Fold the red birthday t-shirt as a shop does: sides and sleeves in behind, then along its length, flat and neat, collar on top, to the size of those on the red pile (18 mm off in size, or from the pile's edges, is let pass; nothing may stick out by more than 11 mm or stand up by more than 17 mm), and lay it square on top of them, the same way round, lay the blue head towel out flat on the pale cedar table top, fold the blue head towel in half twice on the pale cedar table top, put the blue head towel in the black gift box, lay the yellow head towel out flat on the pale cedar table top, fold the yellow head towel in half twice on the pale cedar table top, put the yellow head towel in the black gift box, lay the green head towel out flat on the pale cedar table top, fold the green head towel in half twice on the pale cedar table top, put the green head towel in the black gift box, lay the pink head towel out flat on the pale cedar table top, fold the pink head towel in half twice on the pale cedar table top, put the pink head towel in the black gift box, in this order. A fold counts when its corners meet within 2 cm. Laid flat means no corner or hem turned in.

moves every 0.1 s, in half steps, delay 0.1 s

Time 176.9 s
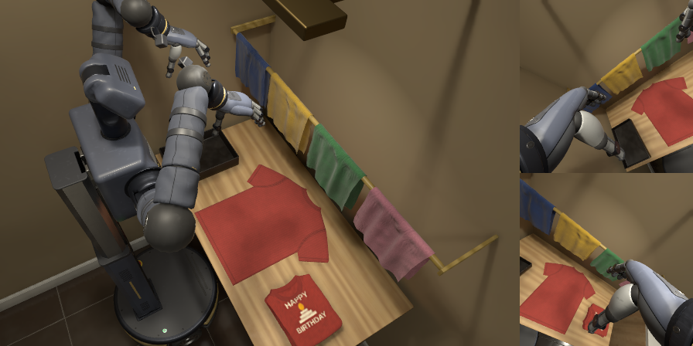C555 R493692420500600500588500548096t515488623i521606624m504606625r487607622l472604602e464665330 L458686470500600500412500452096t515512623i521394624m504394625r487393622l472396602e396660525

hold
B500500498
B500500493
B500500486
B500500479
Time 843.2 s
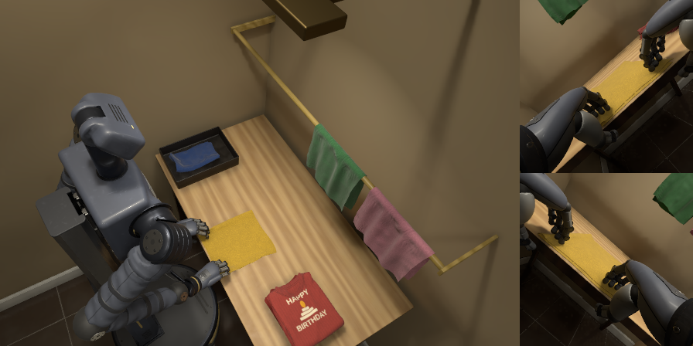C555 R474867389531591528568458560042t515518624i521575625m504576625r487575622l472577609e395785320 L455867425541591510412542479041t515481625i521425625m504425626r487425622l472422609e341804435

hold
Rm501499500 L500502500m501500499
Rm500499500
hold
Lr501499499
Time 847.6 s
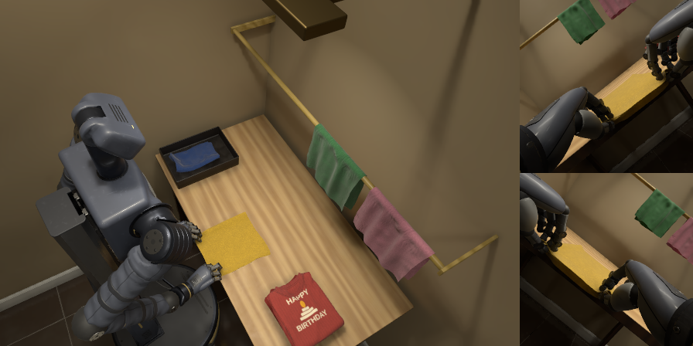C555 R470865388546579541559439553007t515540625i522554626m504569625r487549621l472552609e394785320 L452865422560579515423561481002t515463625i521447626m504447627r487452621l472448609e341805444

Rt500506499i499493498 Lt500493498i500504499m500504498
Rt500507499 Lt501486495i499507497m501506497
Rt501508497m500499500r500507500l500507500 Lt502478492i499510496m501509496
Rt501514494i499490496m500497499 Lt502475491i499511496m501509496
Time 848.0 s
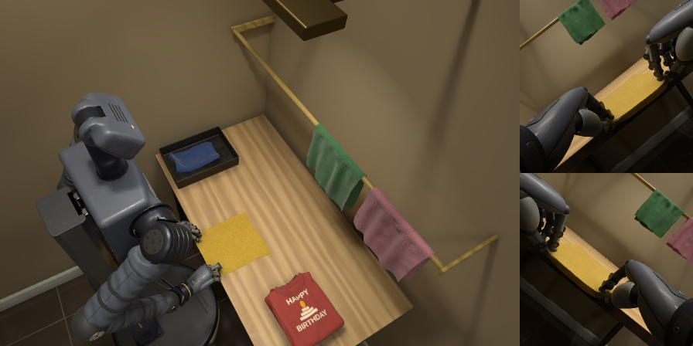C555 R470865388546579541559439553005t515541626i521554626m504569625r487547621l472549609e394785320 L452865422560579515423561481000t515464626i521451625m504448627r487453621l472451609e341805444

Rt502520492i499487495m501495499l500505500
Li498510496
hold
Ri497487495
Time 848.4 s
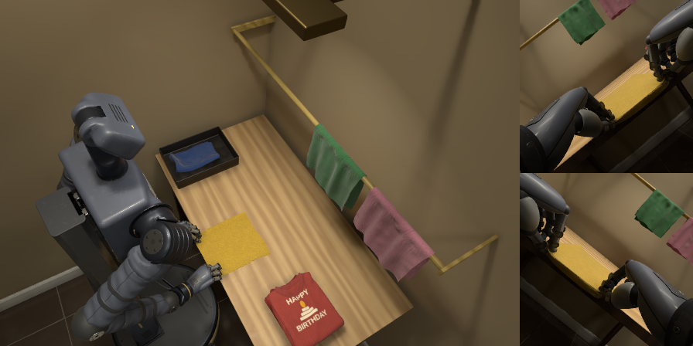C555 R470865388546579541559439553000t513546624i523554627m505564624r487554621l472556609e394785320 L452865422560579515424562481000t515463626i522450626m504449627r487453621l472451609e341805444

Rr500499500
Ri497486495
hold
hold
hold
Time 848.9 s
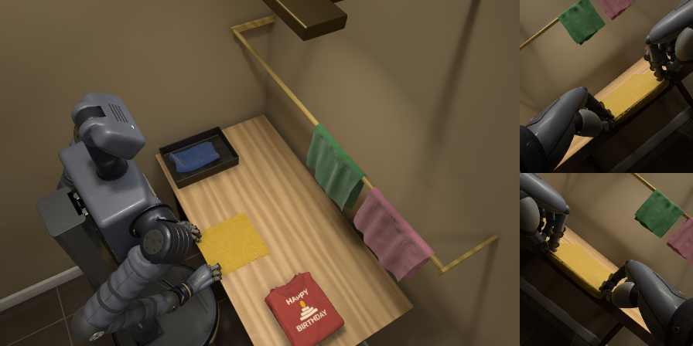C555 R470865388546579541559439553000t512546624i521554627m505564624r487553621l472555609e394785320 L452865422560579515424562481000t515463626i521450626m504449627r487453621l472451609e341805444

Rt505516494
hold
Rm500499500
Rl500499500
hold
Ri499485495
hold
Rr500499500
Rt504517494m500499500
hold
Rl500499500
R500496500i497487495r500499500 L501500503
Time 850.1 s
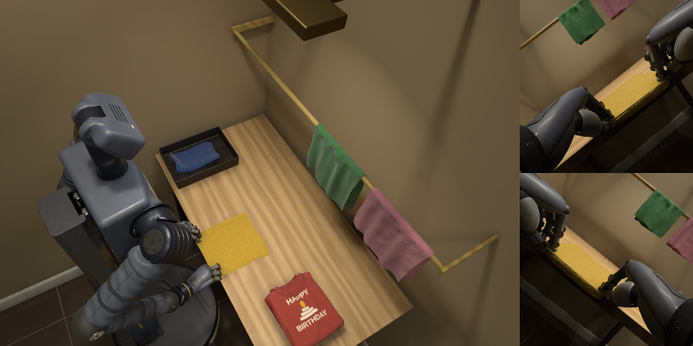C555 R470865388546579541559439553000t512547624i523552626m505563624r487552621l472555609e394785320 L452865422560579515424562481000t515463626i521450626m504449627r487453621l472451609e341805444

R500494500499500502500e506496487 L501496503499500502500
R502490501 L499492502498500504500
R503488499498498504500t505516494 L502490501500500504500
R503484499496498505500 L504486502500500504500
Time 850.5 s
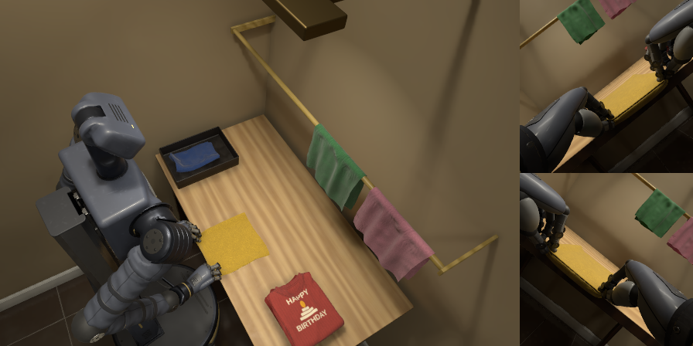C555 R470864389545580540559440553000t511547624i523551626m505563624r487551621l472554609e395784318 L452864422559580514423560481000t515463626i522450626m504449627r487453621l472451609e340805443

R502482501496498505500 L504484502498500508500
R505482503495498506500t505517494i496487495m500497500r500498500l501498500 L505484504498500508500
R507484503495498506500 L506484505498502508500
R509486504495500506500m500497499 L508486506498502508500
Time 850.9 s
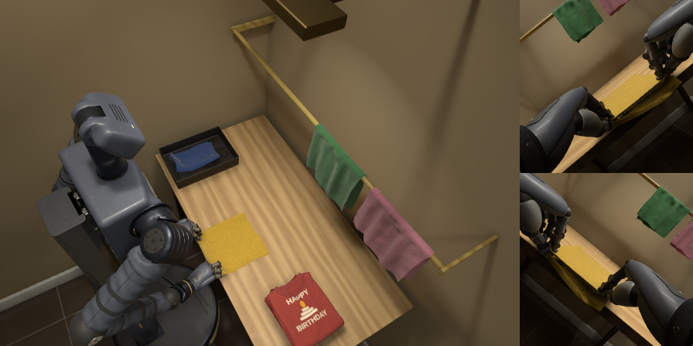C555 R471860389540583538561445556000t510548624i522551626m504563625r487550622l472553609e395781315 L453860423554583513419556480000t515462626i522449626m504450626r487453621l472451609e338803438

R509488504496500505500 L508488506499502506500
R507492503496498503500 L506492505498500504500
R505496503497498501500 L505494504499500502500e498496481
R503498499 L503496504e498496486
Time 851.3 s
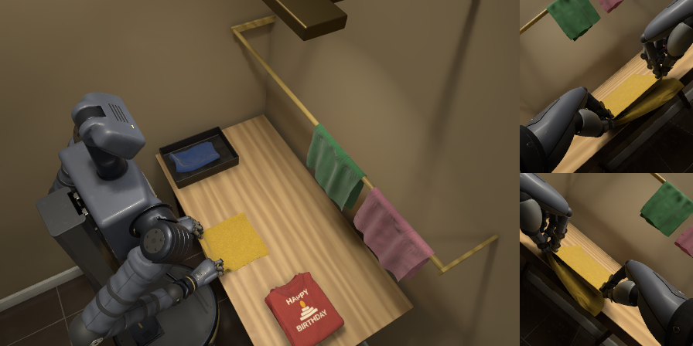C555 R472858390538585536562448558000t509548624i520551626m504563625r487549621l473552609e395781314 L454858423551585512417552481000t515462626i522449626m504450626r487453621l472451609e337802434

Le500498496
R501500498
hold
hold
hold
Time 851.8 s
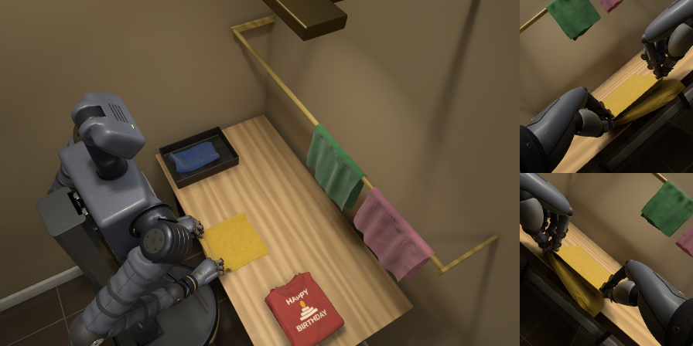C555 R473858390537586536562448559000t509548624i520551626m504563625r487549621l473552609e396781314 L455858423551585511417552481000t515462626i522449626m504450626r487453621l472451609e337801432

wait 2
R501502498 L499502502
R499504497501502498500 L497506501
R497508496502502496500 L496508500502500496500
R497510496504502495500 L496510500503498495500
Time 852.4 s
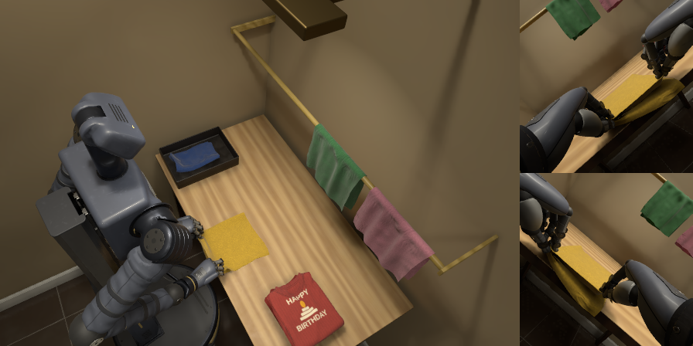C555 R472859389539585536562447558000t509548624i520551626m504563625r487549621l473552609e395781315 L454859423552585512417553481000t515462626i522449626m504450626r487453621l472451609e337802434

R495512496505502494500 L494512499503498493500
R495514496505502494500 L494514499503498493500
R495514496505502494500 L493514501502498492500
R497512496504502495500 L496512500501498494500
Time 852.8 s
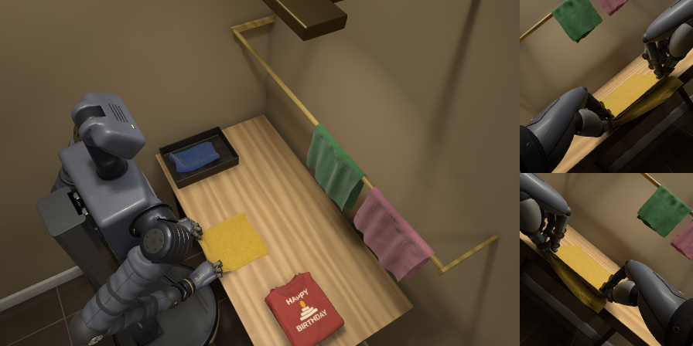C555 R471861389543582539561442555000t509548624i520551626m504563625r487549621l473552609e395782317 L453861423556582514420557480000t515462626i522449626m504450626r487453621l472451609e339803439

R497510496504500497500 L497508501503500495500
R499506497502500496500 L497506501502500496500
hold
hold
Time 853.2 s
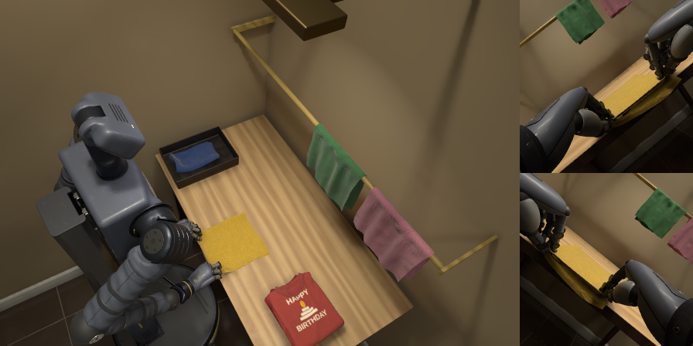C555 R471862389545580540560440554000t509548624i520551626m504563625r487549621l473552609e395783318 L453862423558580514422560481000t515462626i522449626m504450626r487453621l472451609e340804441

hold
R500502496t507515495i499488495r500501500l500501500 L497502501t501479493i498510496m501506497r500499501l500499500
Rt507505498i500494498m500495500r500503500l499503500 L496502500t501487496i499505498m500503498r500497501l500497500
R498502495t506491500i501506500m500497500r500509500l499508500 L495504502t500500498i500495499m500494499r500489501l499487501
R498502495t506490501m500493501r500506500l500506500 L495504502501500498500t500499499i500498499m500497499r500494500l500495500
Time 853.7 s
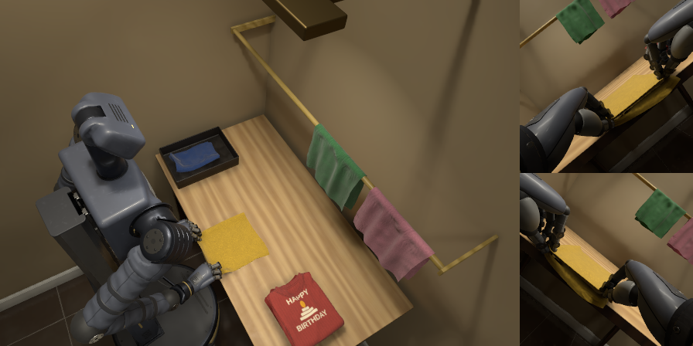C555 R471862389545580540560440554000t509547624i521552626m504562625r487551621l472553609e395783318 L452863422558580514422560481000t515461626i521447626m504449626r487451622l472449609e339804441

R498504495t507483500i500511498m500501500r500509500l500508500 L495502502t499508499i500490499m501489499r501492500l500489500
R497504496t504490500i500505499m500499500r500503500l500503500 L496502500t499505500i500495500m500495500l501497499
R496502498503500499500t501490500i500507500m500506500r500507500l500508500 L496502498t500509500i500491500m500491500r500491500l500494499
R497502496t499496500l500505500 L496504498t500503500i500497500m500497500r500495500l500496500
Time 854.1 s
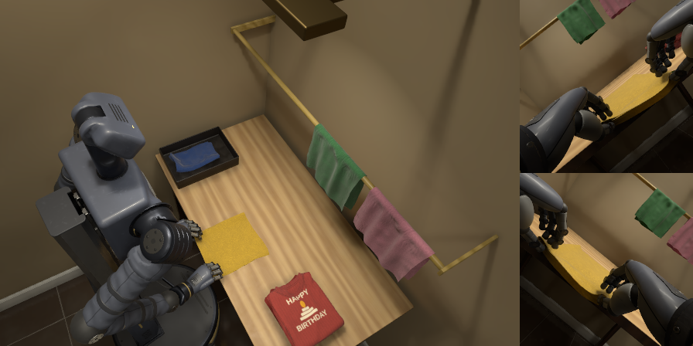C555 R470863388545580540560440554013t516532624i521561625m504559625r487560621l472561609e395783318 L451863423558580515423560481011t515466624i521440625m504440625r488442622l472439609e339804442

R497504496t499495500i500505500m500507500r500507500l500507500 L496504498t500506500i500494500m500494500r500492500l500492500
R496504498 L496504498t500503500i500497500m500497500r500496500l500495500
R496502498t500495500i500505500m500505500r500505500l500505500 L496502498t500506500i500495500m500494500r500494500l500493500
R496502498m500504500r500504500 L496502500t500503500i500497500m500497500r500497500l500497500
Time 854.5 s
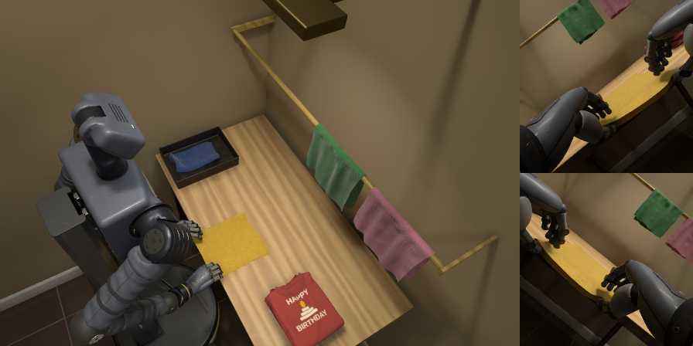C555 R469864387545580541559439553024t515527624i521566625m504566625r487567621l472569609e395783318 L451864422558580515423560481022t515472624i521434625m504434625r488434622l472432609e339804443

R497504496t500495500i500505500m500505500r500505500l500505500 L496504500t500506500i500495500m500495500r500495500l500495500
R497504496m500504500 L496504498t500504500i500497500m500497500
R497504496t500495500i500504500m500504500r500504500l500505500 L496504498t500506500i500495500m500495500r500495500l500495500
R497504496i500503500m500503500 L496504500i500496500
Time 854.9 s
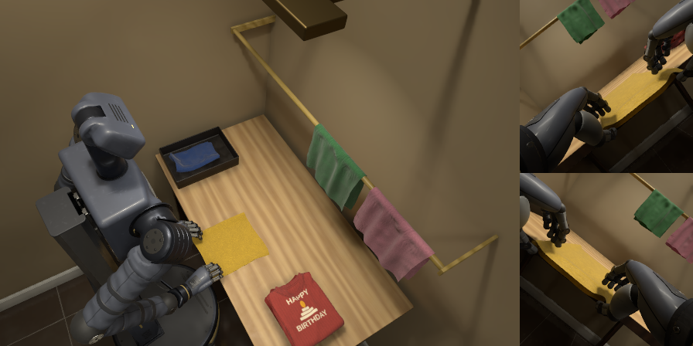C555 R469864386545580541559439553035t515522624i521572625m504572625r487572621l472574609e395783318 L450865422558580515423560481033t515477624i521429625m504429625r488428622l472427609e339804443

hold
L498500499
hold
hold
R497504501i500501500m500501500r500501500l500501500 L500504500501500498500t500501500i500499500m500499500r500499500l500499500
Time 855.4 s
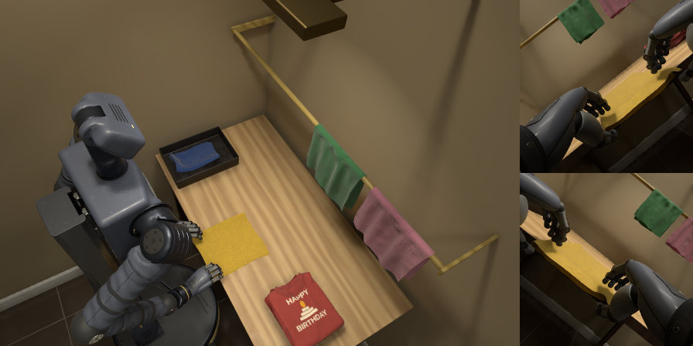C555 R469865386545580541559439553040t515519624i521574625m504574625r487574621l472577609e395783317 L449865422558580515423560481040t515481624i521426625m504426625r488426622l472424609e339804443

R496506500502500496500t500497500i500503500m500502500r500503500l500503500 L499506497502500496500t500503500i500498500m500497500r500497500l500497500
R495510502504500495500m500502500 L499510497501500494500i500498500
R494512504505500494500t500496500i500504500m500504500r500504500l501504500 L499512497502500492500t500504500i500497500m500497500r500496500l500496500
R495512506506500492500e511516505 L502514496502500490500i500497500m500498500
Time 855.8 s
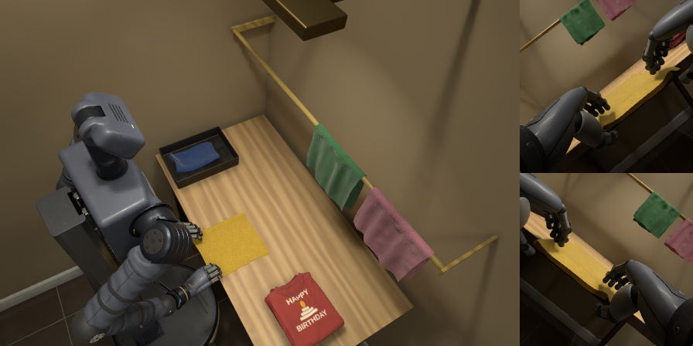C555 R468866386547578542558437552045t515517624i521577625m504576625r487577621l472580609e395784318 L449867422561578515425563481044t515483624i521424625m504423625r488423622l472421609e340805445

R497512507506500492500t500497500r500503500e514516502 L503512495502500490500i500497500m500498500r500497500l500497500
R499510511505500494500m500501500e514516502 L506508496502500492500m500498500
R504506515504500495500i500501500m500501500l500501500e514516504 L510504498502502492500t500502500
R508504517504500495500e514516502 L516502503i500499500
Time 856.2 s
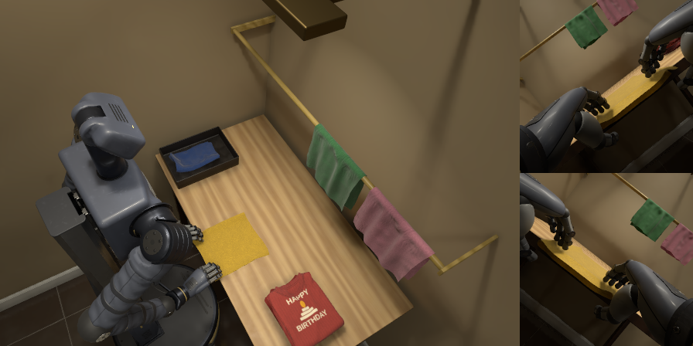C555 R467868388551573545554432549050t515514624i521579625m504579625r487580621l473582609e397787320 L450868421566573517429568482049t515485624i521421625m504421625r488420622l472418609e344807446

R513502515504498495500t500501500i499500500m500499500r500499500l500499500e517516501 L518502504501500494500t501500500i499500500r500501500l500501500
R515500511i500499500m500499500l500499500e517512497 L519500507m500501500
R515498509t500503500i500497500m500497500r500497500l500497500e514508493 L516498508t500497500i500503500m500503500r500503500l500503500
R511496505t500505500m500499500e511504492 L510498507t500495500i500502500m500502500
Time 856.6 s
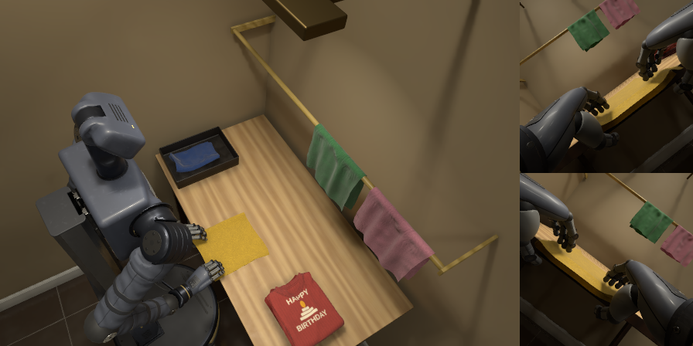C555 R471869392552571547552429548049t515515624i521579625m504578625r487579621l473581609e401791319 L454869422569570517432571483049t515486624i521421625m504421625r488421622l472419609e348809447

R505496503t500503500i500497500m500497500r500497500e509502491 L505496504t500497500i500503500m500503500r500503500l500503500
R502496501t500502500m500499500r500497500l500497500e507500490 L501496503t500498500m500501500r500503500l500503500
R500496500t500507499i500496499m500497499r500495500l500494500e507498490 L500496500t500493499i500504500m500503499r500505500l500505500
R497496496t500504500i500496500m500495500l500496500e505496489 L498496499t500496500i500505500m500505500
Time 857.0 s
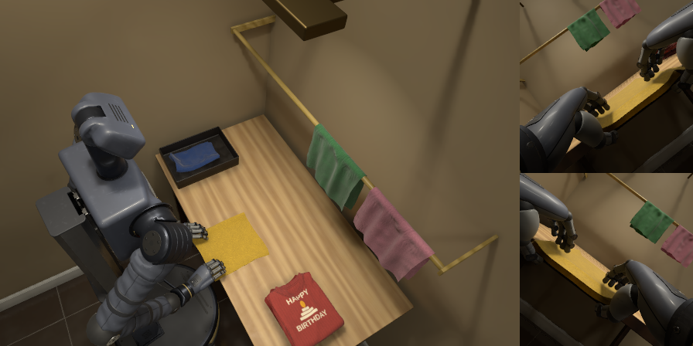C555 R471868392552571547552429548043t515518624i521576625m504576625r487576621l473578609e403791318 L455868423569570517432571483043t515482624i521424625m504424625r488424622l472423609e348809447

R497494496i500496500r500495500l500496500e506496487 L496494498t500499500i500501500m500501500r500505499l500504500
R497494496t500502501i500497501m500496501l500497500e506496487 L494494499t500494500i500504500m500503500r500504500l501504500
R495496497t500501500i500500501m499500500r500496500l500496500e505496489 L494496499t500499500i500501500r500504500
R495498497t500507499i500497499m500498499r500496500l500496500e505498489 L495498497t500496500i500503500r500503500l500503500
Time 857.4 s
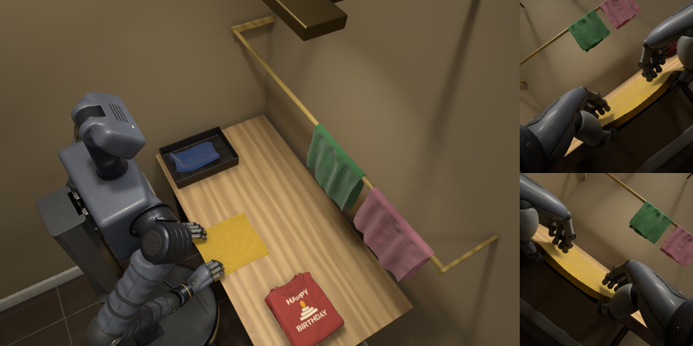C555 R471867391552571547552429548033t515523624i521571625m504571626r487570621l473573609e404790315 L454867423569570517432571483034t515476624i521428625m504427625r488430622l472428609e347808447

R497498496t500501500i500498500m500498500l500497500e504498491 L496498498t500499500i500503500m500503500r500500499l500501500
Rt500506499i500495499m500497499r500496500l500496500e503498495 L498498499t500496500i500502500m500501500r500502500l500502500
Rt500498501i500499501m500499501r500502500l500502500 Lt501490498i500505499m500503500r500502500l500503500
Rt500504500i500498500m500499500r500498500l500498500 Lt500498500i500501500m500501500r500503500
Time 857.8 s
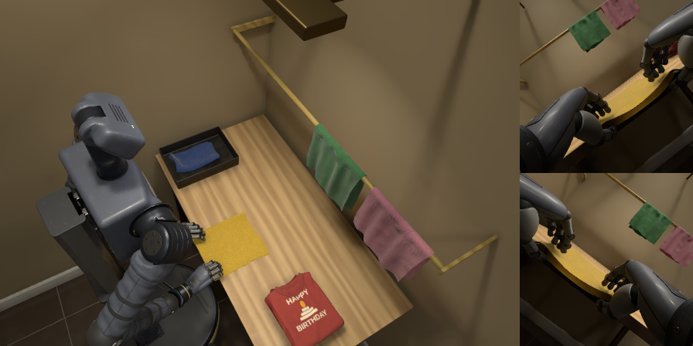C555 R470866391552571547552429548026t515527624i521568625m504569625r487566621l472568609e405790314 L453866422569570517432571483028t515474624i521431625m504430625r488432621l473430609e346808447

Rt500497500i500501500r500503500l500503500 Lt499503500r500498500l500498500
Rt500498500 Lt499506501
hold
Li500499500
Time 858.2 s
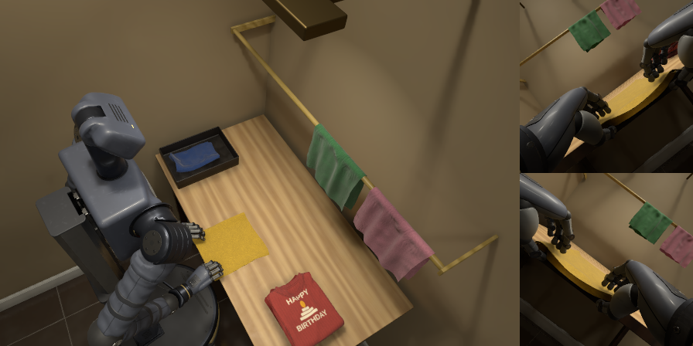C555 R470866391552571547552429548028t515525624i521568625m504569625r487569622l472571609e405790314 L453866422569570517432571483028t515475624i521432625m504431625r488431622l473429609e346808447

hold
Rt500499500i500501500m500501500r500501500l500501500 Lt500501500i500499500r500499500l500499500
R497500501499502502500e503498495 L496500498501500503500t500501500
R494500499t500498500i500503500m500503500r500503500l500502500e504498491 L495502496500500504500t500503500i500498500m500498500r500498500l500497500
R491502496496500503500i500502500m500502500e502494490 L494502495499500506500r500498500
R491502496496500505500t500497500i500503500m500503500r500503500l500503500e500492491 L492500494498500508500t500503500i500497500m500497500r500497500l500497500
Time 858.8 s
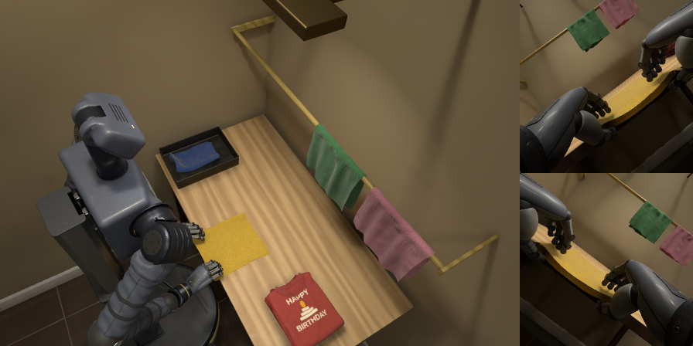C555 R469866391552571547553430548031t515524624i521570625m504570625r487570622l472572609e405789313 L453867422568572517430570483030t515476624i521431625m504430625r488430622l473428609e345808447

R493500497492500507500e496488489 L492498494498498510500t500502500l500498500
R494496495490500511500t500497500i500503500m500503500r500502500l500503500e492484489 L493498497496500514500t500503500i500497500m500497500r500497500l500497500
R494494493489500515500e486480491 L493494501495500515500l500498500
R499492493487500514500t500497500i500502500m500502500r500502500l500502500 L491492505496500518500t500503500i500497500m500497500r500498500l500498500
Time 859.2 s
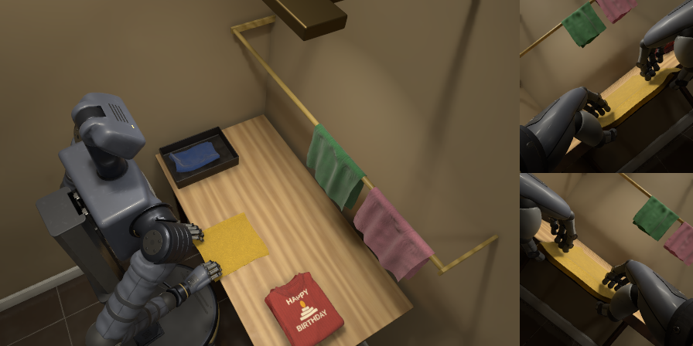C555 R468867389547578542558437552038t515521624i521573625m504574625r487574622l472576609e404786310 L451867421561578515424563481037t515479624i521427625m504427625r488426622l473424609e341805443

R501492494487500514500 L494492504495500520500
R503494495487500514500 L498494504495500520500m500499500r500499500
R502500496490500513500 L499500502497500516500e487486452
R501504498491500509500 L499504502497500512500
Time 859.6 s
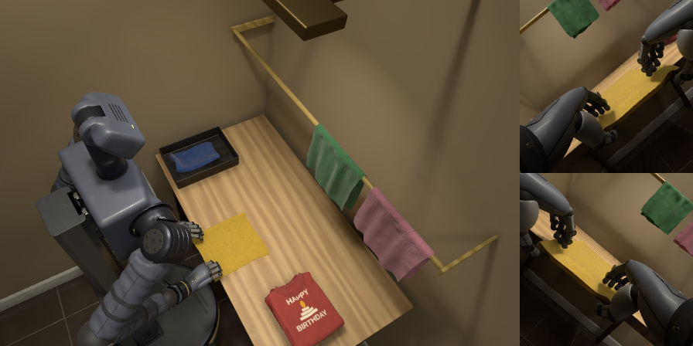C555 R467866388538586534564449557041t515518624i521575625m504575625r487575622l472577610e400783310 L450866422549586512416551480042t515482624i521425625m504425625r488425622l472423609e337802435

R500506500492500507500 L499506502498500510500
R499506502 L502506501
R499504502499500502500 L500504500
R500502500499500502500
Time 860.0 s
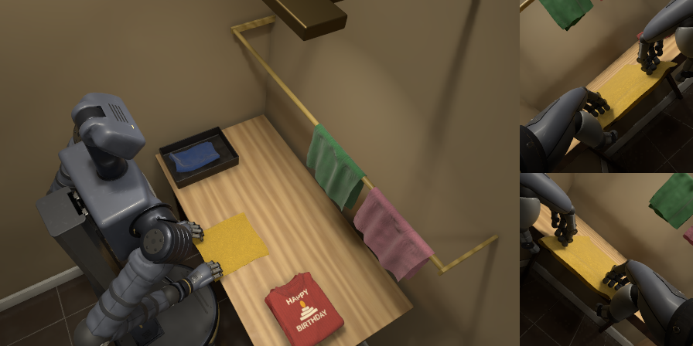C555 R467867388535589530566454559041t515518624i521575625m504575625r487575622l472577610e399783312 L449867422544589511414546479042t515482624i521424625m504425625r488424622l472423609e337801431

hold
hold
hold
L500500500499500502500
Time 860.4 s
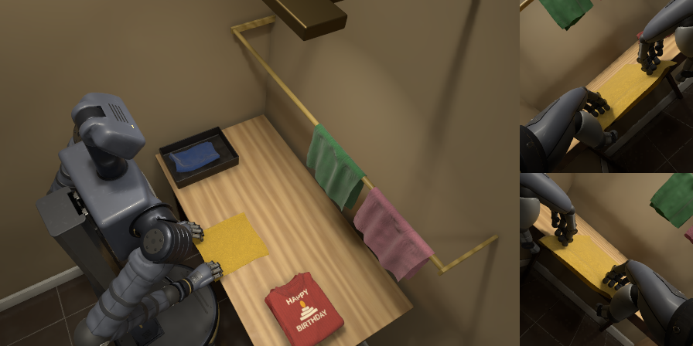C555 R467867388534589530566455560041t515518624i521575625m504575625r487575622l472577610e399783312 L449867422545589511414546479042t515482624i521424625m504425625r488424622l472423609e337801431

R500502500 L500502500
L500504500
R500504500 L500504500
L500504500
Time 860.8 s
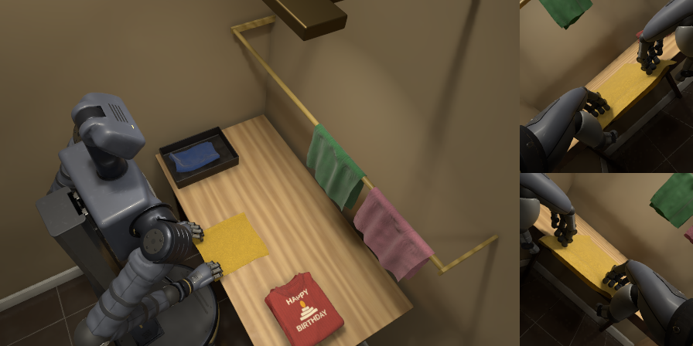C555 R467867388534589530566454559042t515518624i521575625m504575625r487575622l472577610e399783312 L449868422544589511413545479042t515482624i521424625m504425625r488424622l472423609e337801431

R500504500 L500504500
hold
hold
R504504502 L504502502
R505504503498500504500i500501500r500501500l500501500 L507502503499498502500e505504503
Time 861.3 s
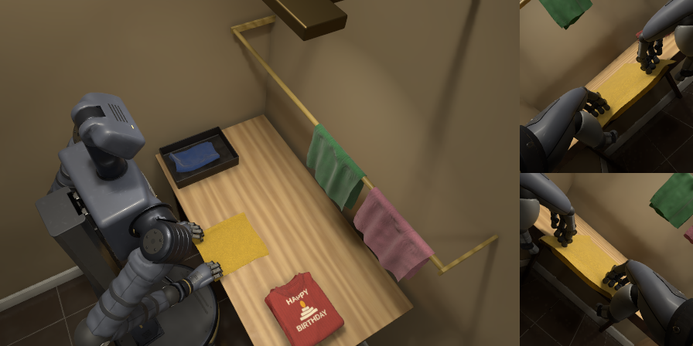C555 R467867388534589530566454559042t515518624i521575625m504575625r487575622l472577610e399783312 L449868422544589511413545479042t515482624i521424625m504424625r488424622l472423609e337801431

R509504504 L511502505499498506500m500501501e509506504
R513502506496500505500m500501501 L512500508498500508500e510506502
R516502508496500505500 L515500507m500501501e509508504
R516502508496500505500 L515502507497500505500l500499500e510510507
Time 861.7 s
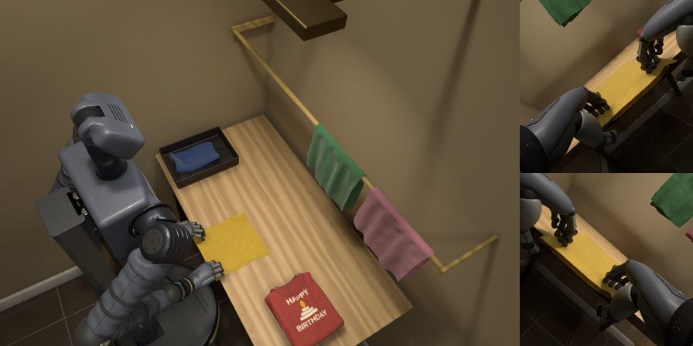C555 R469867389533590529567456560042t515518624i521576625m504575625r487576622l472578610e399784313 L451867423541591511412542478042t515482624i521424625m504425625r488424622l472423609e339802432

R514502509496500505500 L514502509498500508500
R514502509495500506500 L514502509498500508500
R515504507 L515502509498500508500m500499501
R515504507497500505500 L515502507497500507500
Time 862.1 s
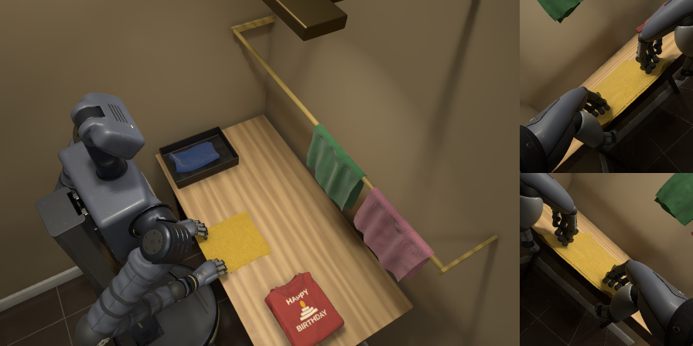C555 R471867390530591527568459561042t515518624i521576625m504576625r487576622l472578610e398785315 L453867424538592510411539478042t515482624i521424625m504425625r488424622l472422609e341804433

R511504505497500505500 L513504506497500505500
R509504504m500501501 L509504504
R505504503496500503500 Lm500498500
hold
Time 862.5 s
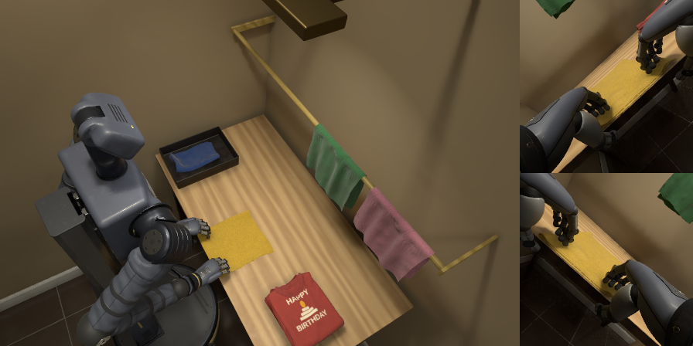C555 R473867391529592526569462562042t515518624i521576625m504576625r487576622l472578610e398786317 L455867425535593509410536477042t515482624i521424625m504425625r488424622l472422609e343805434

R502504501499500502500
L502504501499500502500m500499501
hold
hold
